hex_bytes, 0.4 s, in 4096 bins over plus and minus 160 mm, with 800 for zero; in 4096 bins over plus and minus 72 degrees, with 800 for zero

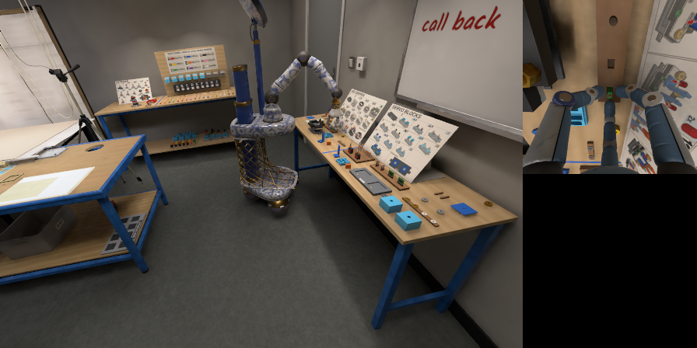R 492 637 1602, 1 100 1, 95 0 -30, 20, tips 0 -18 146, 16 9 147, -16 9 147. Base. Camera 1392, -5 53 85, 100 9 0

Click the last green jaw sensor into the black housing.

7F7802831800800800FFF8008428007C37D98028317E37FF800800800
